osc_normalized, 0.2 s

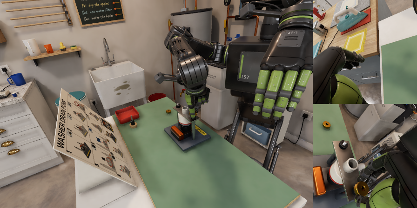R 459 -124 159, 1 1 -100, -92 -38 -1, 18, tips 14 28 124, 24 62 125, 6 61 125, -10 43 56, -22 42 51. L 527 96 304, 0 0 -100, -100 0 0, 96, tips 15 12 123, 21 -106 124, 4 -106 125, -13 -107 122, -28 -104 102. Base. Camera 911 131 496, -62 -61 -49, -64 76 -12

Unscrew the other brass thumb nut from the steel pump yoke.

[0.003, -0.004, 0.001, -0.002, 0.006, -0.018, 0.92, -0.001, -0.011, 0.007, 0.000, 0.000, 0.000, -0.002, 0.006, 0.000, 0.000, 0.000, 0.000, 0.000, 0.000, 0.000, 0.000, 0.000, 0.000, 0.000, 0.000, 0.000, -1.00, 0.000, 0.000, 0.000, 0.000, 0.000, 0.000, 0.000, 0.000, 0.000, 0.000, 0.000, 0.000, 0.000, 0.000, 0.000, 0.000, 0.000, 0.000]
